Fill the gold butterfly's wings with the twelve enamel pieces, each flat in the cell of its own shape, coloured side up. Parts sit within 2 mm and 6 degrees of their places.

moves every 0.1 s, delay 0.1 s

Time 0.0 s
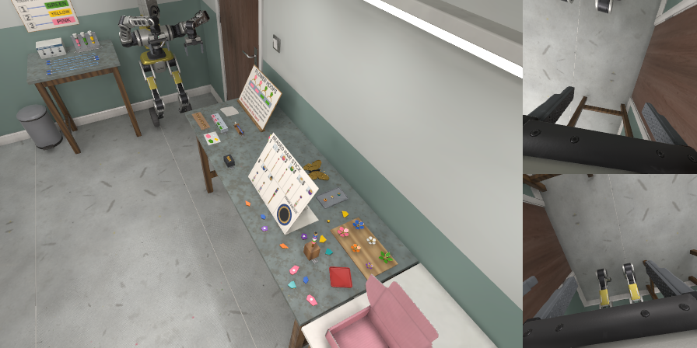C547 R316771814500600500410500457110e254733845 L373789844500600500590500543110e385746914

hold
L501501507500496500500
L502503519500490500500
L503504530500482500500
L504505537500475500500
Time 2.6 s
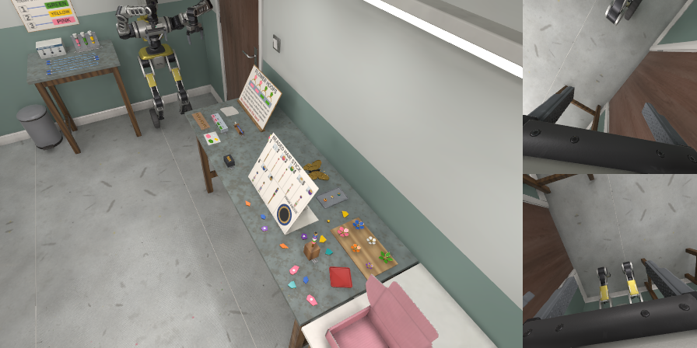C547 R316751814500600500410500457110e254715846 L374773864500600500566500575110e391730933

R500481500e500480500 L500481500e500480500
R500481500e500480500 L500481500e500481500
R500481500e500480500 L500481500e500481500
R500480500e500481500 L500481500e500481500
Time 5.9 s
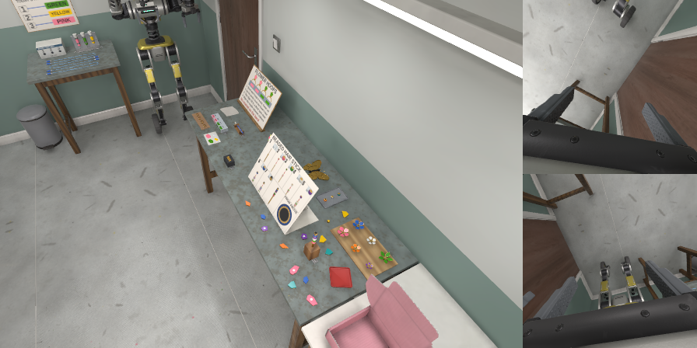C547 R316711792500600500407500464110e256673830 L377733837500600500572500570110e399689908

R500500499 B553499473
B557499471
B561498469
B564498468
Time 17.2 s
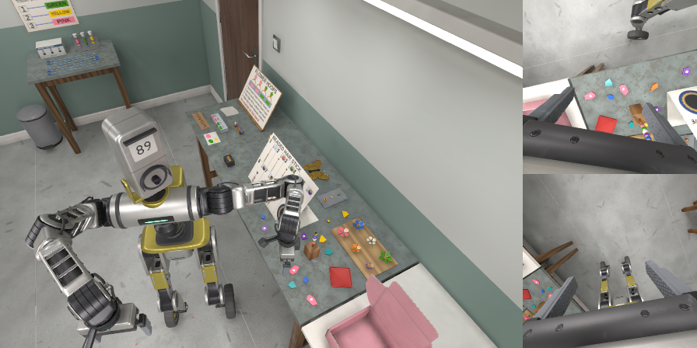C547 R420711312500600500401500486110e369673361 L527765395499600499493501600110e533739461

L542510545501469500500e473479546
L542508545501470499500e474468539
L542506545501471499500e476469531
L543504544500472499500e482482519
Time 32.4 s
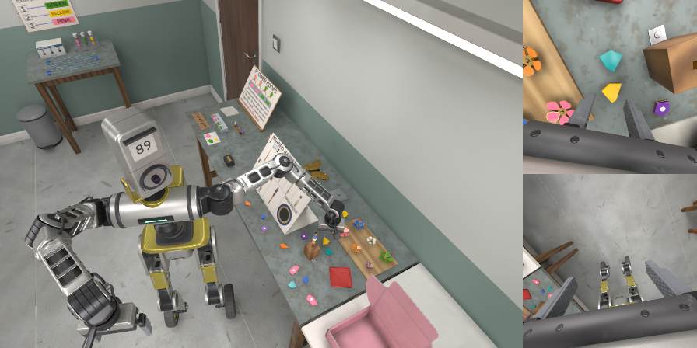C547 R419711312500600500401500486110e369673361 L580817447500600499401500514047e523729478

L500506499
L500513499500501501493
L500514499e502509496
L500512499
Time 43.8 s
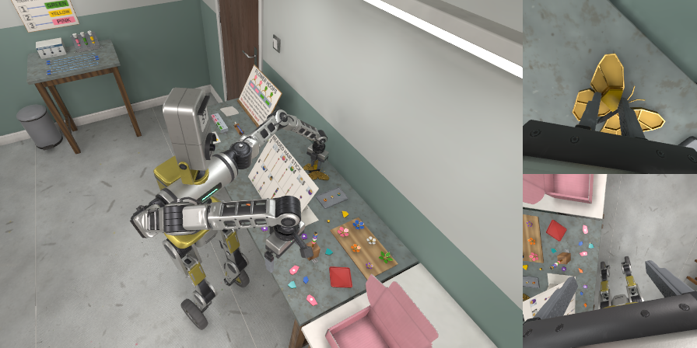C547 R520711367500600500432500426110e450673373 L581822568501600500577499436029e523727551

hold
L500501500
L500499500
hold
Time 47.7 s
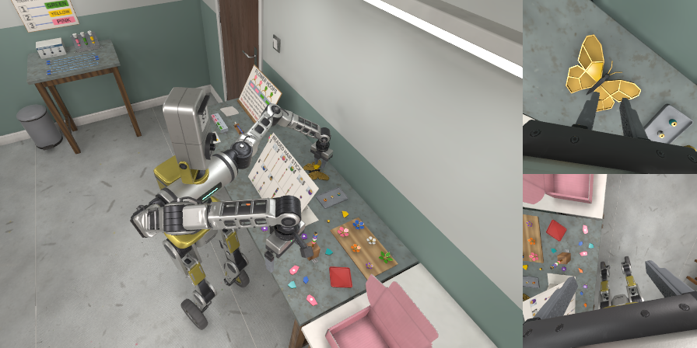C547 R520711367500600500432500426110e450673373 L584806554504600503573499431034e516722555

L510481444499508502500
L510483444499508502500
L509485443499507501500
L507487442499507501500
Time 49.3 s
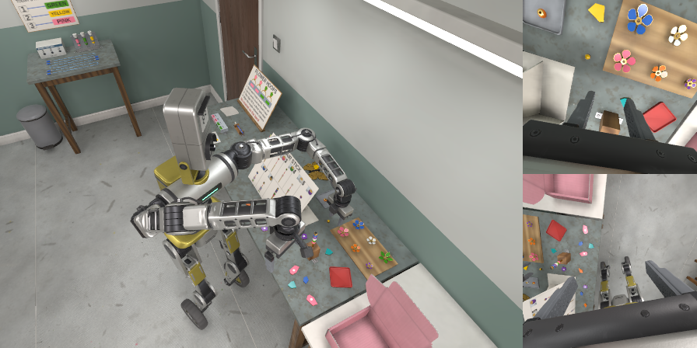C547 R520711367500600500432500426110e451673373 L586792451500600500552500414048e552728514

L492521463
L495523478
L498521491
L499513498
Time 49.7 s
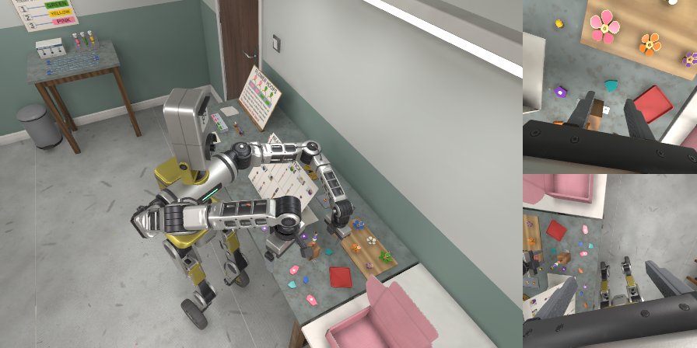C547 R520711367500600500432500426110e451673373 L582800434500600500552501414048e556732500

hold
hold
hold
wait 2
Le500496501
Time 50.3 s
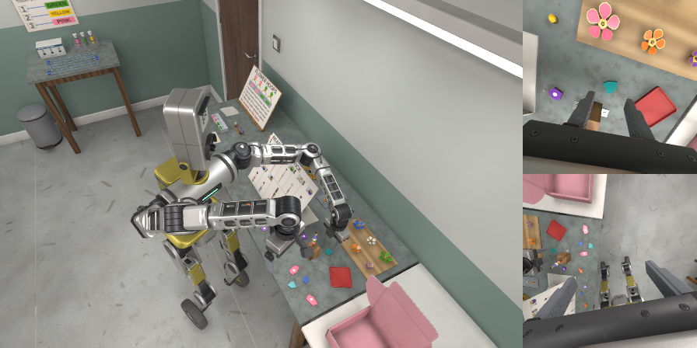C547 R520711367500600500432500426110e451673373 L582804434500600500552500414048e556734500

Le501488499
Le502483496
Le502482494
Le502482495
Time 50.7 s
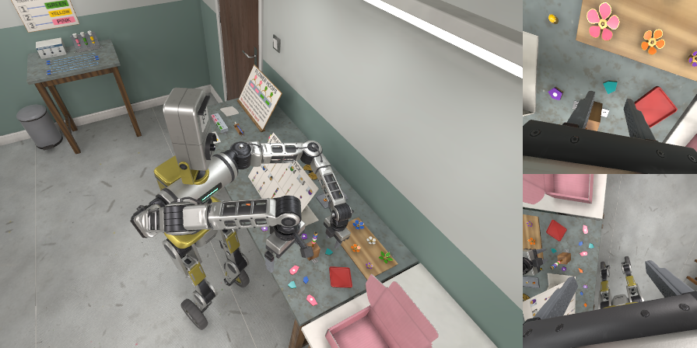C547 R520711367500600500432500426110e450673373 L582804434500600500551500414048e556729499

Re500501501 Le501483494
Le500483494
L500500500e500481491
Le499481492
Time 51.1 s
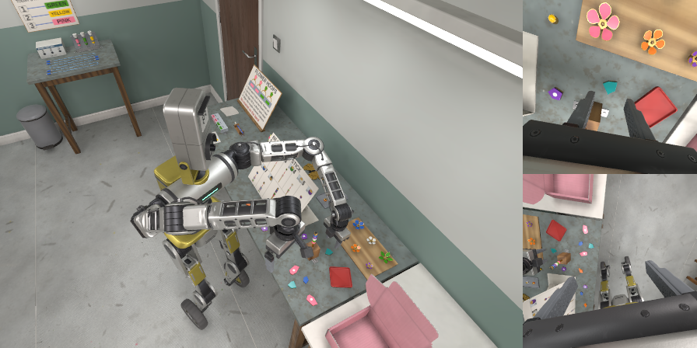C547 R520711367500600500432500426110e450673373 L582804434500600500552500414048e557722496

Le499483490
Le498482490
hold
Le499494497
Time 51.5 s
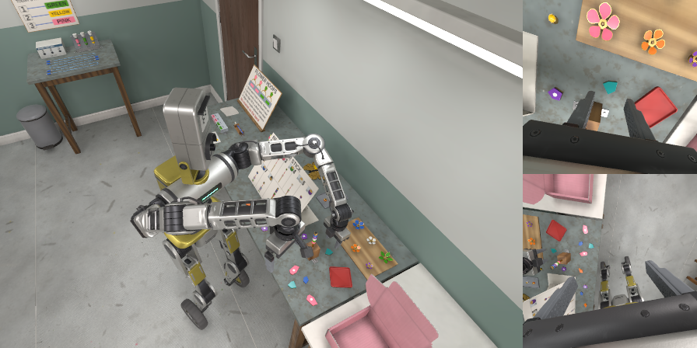C547 R520711367500600500432500426110e450673373 L582804434500600500552500414048e556714492

L500500500500500500500
hold
hold
L500508501e501507501
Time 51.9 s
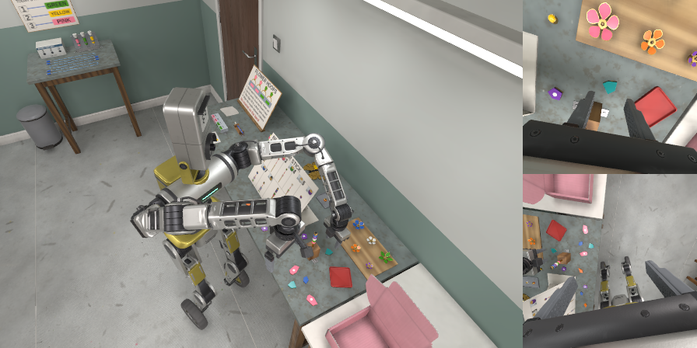C547 R520711367500600500432500426110e450673373 L582804434500600500551500414048e556712491

L500516501e502515501
L500521500e502519501
L500522500e502520499
L500520500e501517499
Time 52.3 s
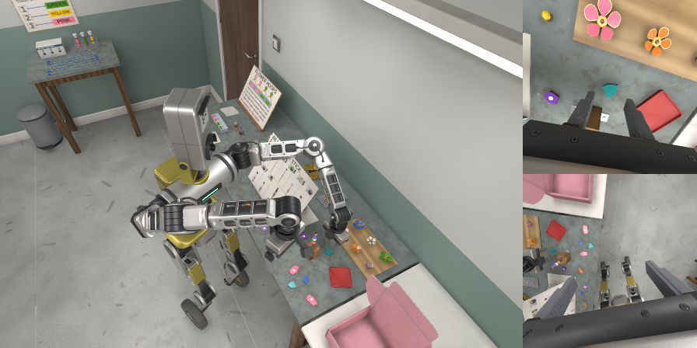C547 R520711367500600500432500426110e450673373 L582810434500600500551500414048e557717491

L500515500e501513498
L501508500
hold
hold
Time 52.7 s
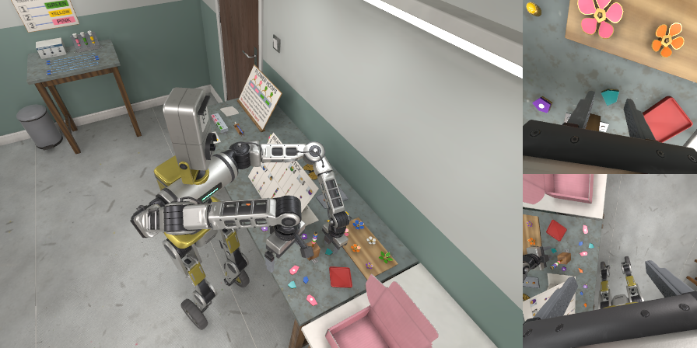C547 R520711367500600500432500426110e450673373 L582816434500600500552500414048e557723490

hold
L498507499e501506500
L497514498500500500493e499513500
L498515499e500514498
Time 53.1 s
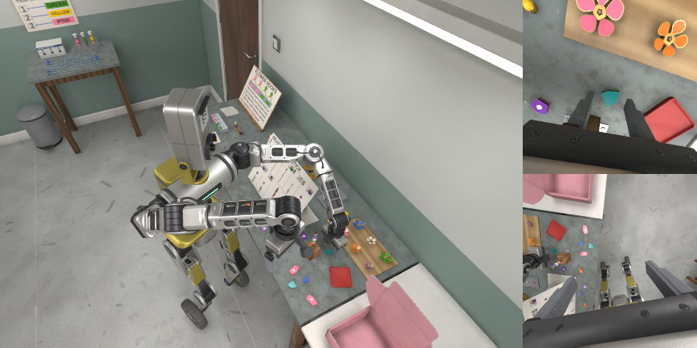C547 R520711367500600500432500426110e450673373 L581819434500600500551500414048e557724490

L500512500e500509497
L500507500e500503497
L500503500e500502499
Le500501500
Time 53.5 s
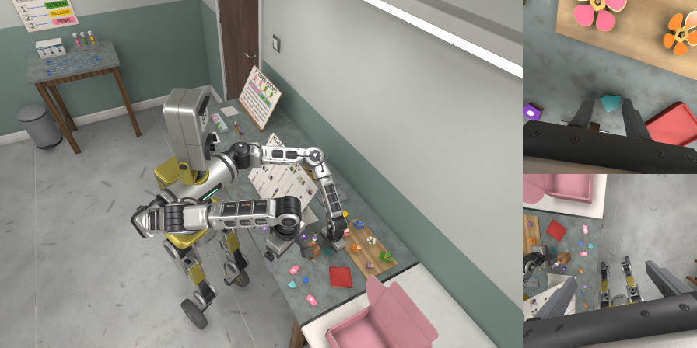C547 R520711367500600500432500426110e451673373 L581823434500600500551500414041e557728489

hold
hold
L500500500500500500486
hold
hold
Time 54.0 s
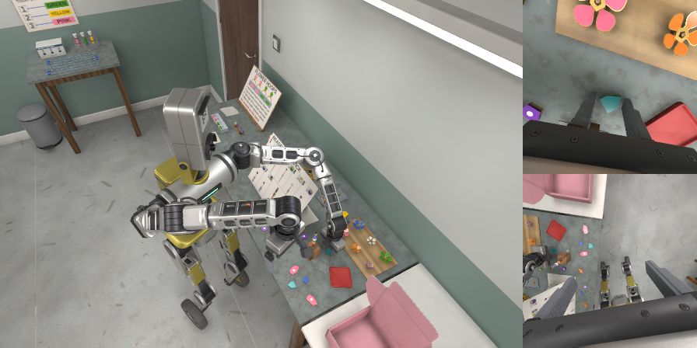C547 R520711367500600500432500426110e450673373 L581823434500600500551500414039e557728489

hold
hold
L500500500500500500494
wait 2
L500486500
L500470501
L501457506
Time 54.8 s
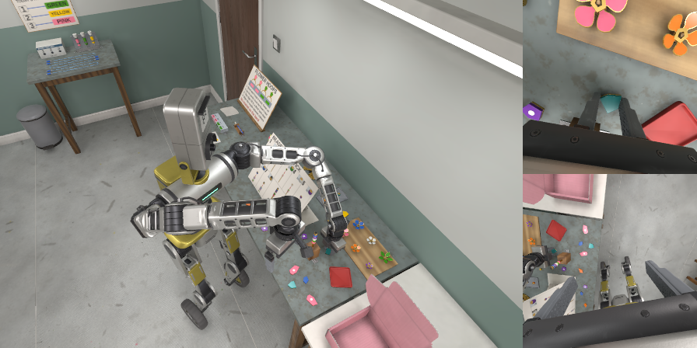C547 R520711367500600500432500426110e450673373 L581821434500600500551500414031e557727490

L503451515
L506456530
L509465544
L510472552
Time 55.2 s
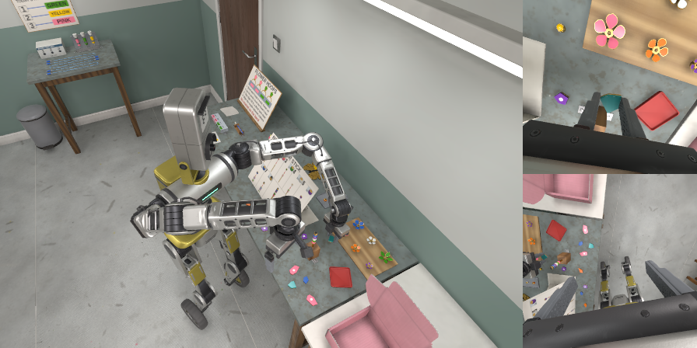C547 R520711367500600500432500426110e450673373 L583801441501600500551499414031e555719502

L511476554
L511479555
L511479555
L512478555
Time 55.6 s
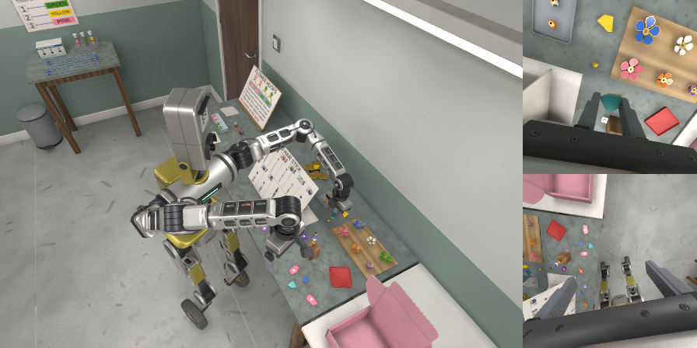C547 R520711367500600500432500426110e450673373 L587790465500600499552499414031e548719524

L512478555
L511478555
L509477555
L505475555500502500500
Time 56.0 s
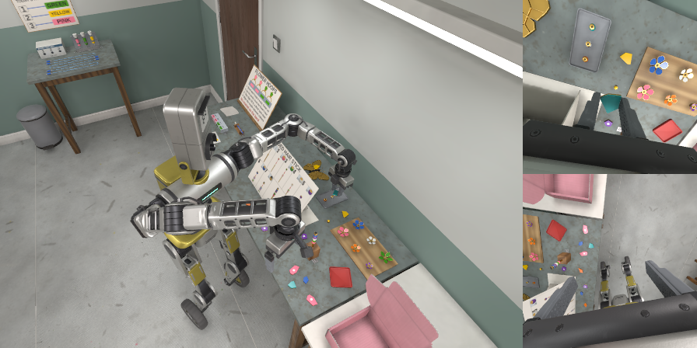C547 R520711367500600500432500426110e450673373 L591780489500600499551499414031e538724538

L500473554501505500500
L494471552501512500500e482517514
L489469550501519501500
L487470548502524501500e486508510
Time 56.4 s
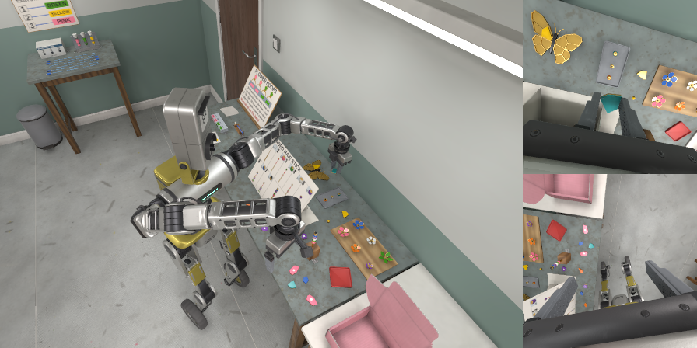C547 R520711367500600500432500426110e450673373 L591768514500600500543499410031e529730546

L486470547502526500500e485495512
L487473542502525500500e484486513
L490476536502523500500e485480512
Re500500499 L491478534501523500500e485479510
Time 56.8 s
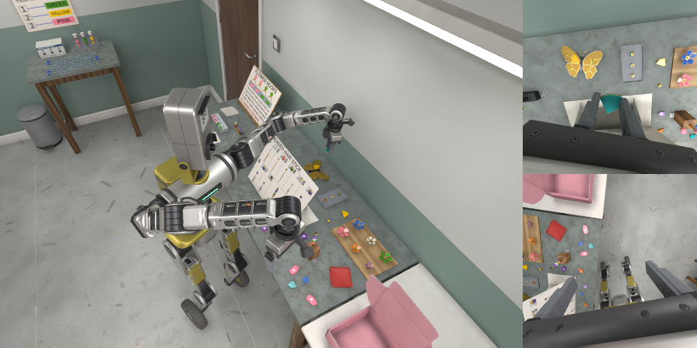C547 R520711367500600500432500427110e450673373 L584755534500600501508501400031e521730552

Re499500499 L490476537501526500500e483478509
L488474541501530499500e481476509
L487480543501532499500e480477508
L488493540502532499500e476477508
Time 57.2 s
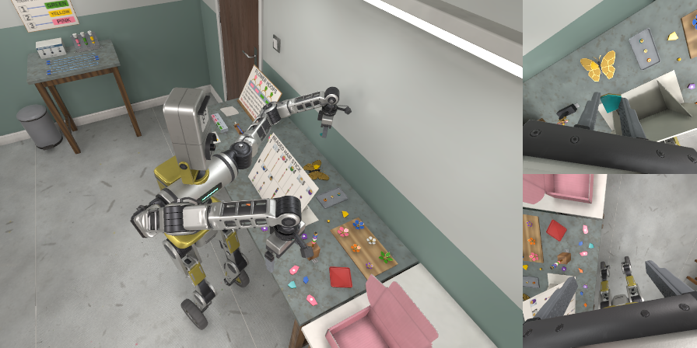C547 R520711367500600500432500426110e450673373 L579744551501600503468503405031e513720556

L493516528502532499500e475481507
L497537516501532499500e477487506
L499549507501531499500e482498505
L500552501500531499500e487510505
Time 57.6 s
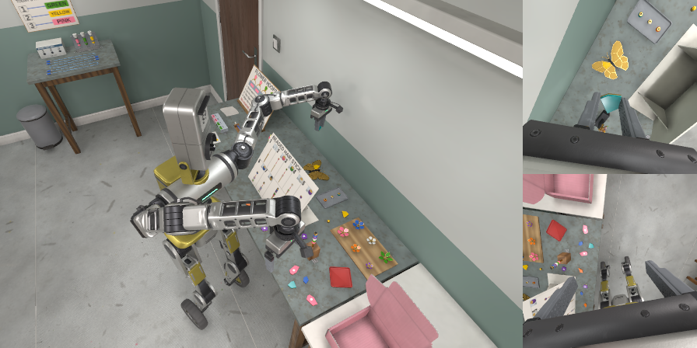C547 R520711367500600500432500426110e450673373 L575750564504600504428506431031e503712559

L500553499500532498500
L500554499500532498500
L500556500500531499500
L501557499500530499500e504515500
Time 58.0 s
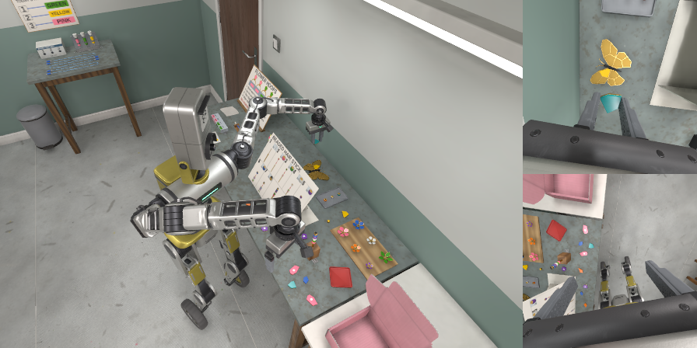C547 R520711367500600500432500426110e450673373 L575774564508600502404508473031e499716560

L501558499500529498500e505518500
L500558499500528498500e508518499
Re500499500 L500554499500524499500e511516497
L500548500500519499500e511516496
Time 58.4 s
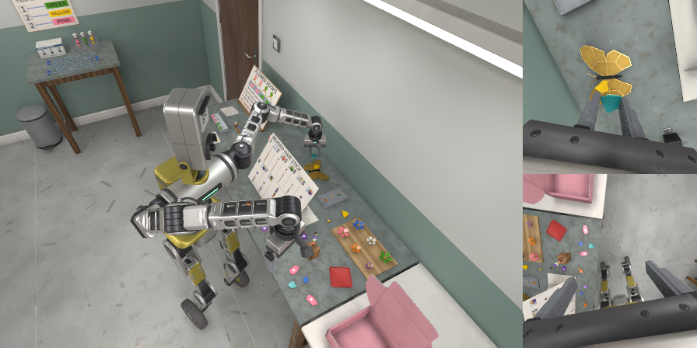C547 R520711367500600500432500426110e451673373 L576800563510600498402510517031e502724560

Re500499500 L500537500500513499500
L499527500501508500500
L500514500500504500500
hold
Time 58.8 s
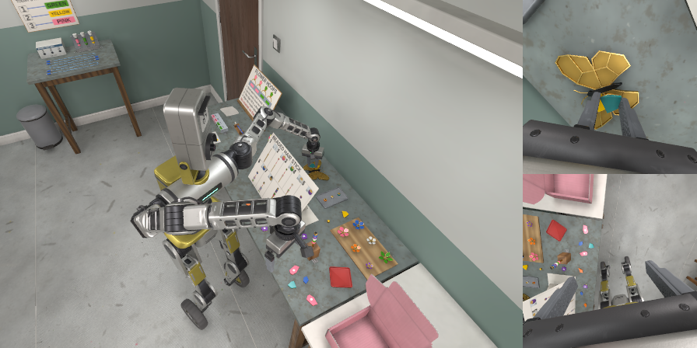C547 R520711367500600500432500426110e450673373 L576818563510599496408510538031e507729558

hold
hold
L499502501
L498504502
